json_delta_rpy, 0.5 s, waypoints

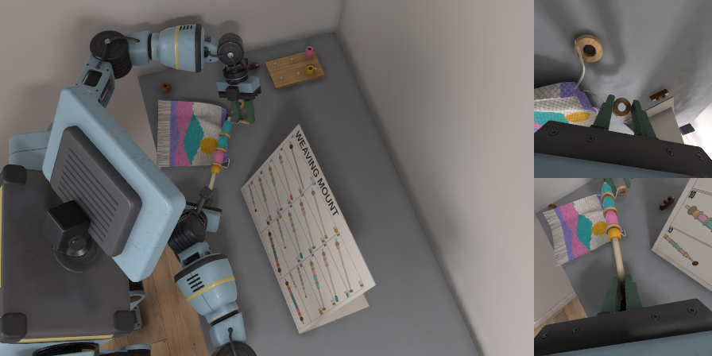R 401 186 50, 28 65 -71, 92 -39 0, 10. L 545 426 48, 10 -54 -84, 80 -45 39, 30. Base. Camera 407 -418 1440, 11 42 -90, 98 -18 3

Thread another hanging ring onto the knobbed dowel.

{"right": {"position": {"x": 17.5, "y": -22.1, "z": 5.9}, "rotation": {"roll": 0.1, "pitch": -0.1, "yaw": -0.2}, "grip": 0.00}, "left": {"position": {"x": -0.1, "y": -2.0, "z": 6.9}, "rotation": {"roll": -18.5, "pitch": 1.5, "yaw": -5.7}, "grip": 0.00}, "base": {"forward": 0.2, "left": 0.0, "turn_left": 0.0}}
